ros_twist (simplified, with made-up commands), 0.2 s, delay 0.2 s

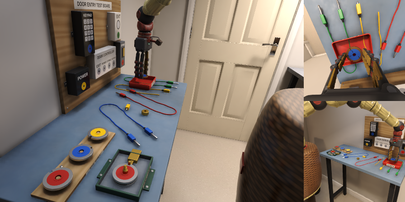R 705 -433 67, 0 0 -100, 3 100 0, 58. Camera 286 455 372, 33 -84 -43, -91 -40 7

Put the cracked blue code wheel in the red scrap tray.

twist: {linear: {x: -0.009, y: -0.002, z: -0.063}, angular: {x: 0.00, y: 0.00, z: 0.00}}
gripper: {position: 0.049}
